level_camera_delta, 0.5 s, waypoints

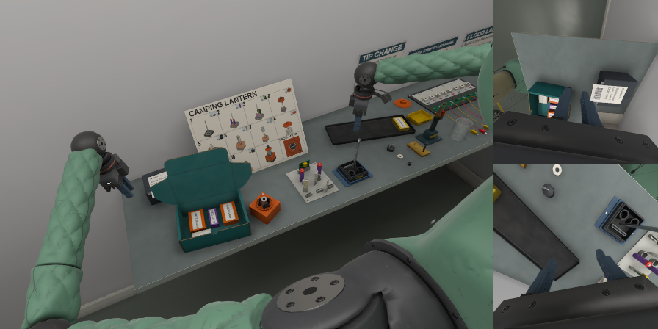R 367 778 982, 0 100 -1, -37 -1 -93, 74. L -463 723 648, 17 99 4, -22 0 97, 20. Base. Camera 1805, -7 70 71, 99 10 0

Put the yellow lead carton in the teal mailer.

R685509592500453500500 L501499500500500500500 B500500500
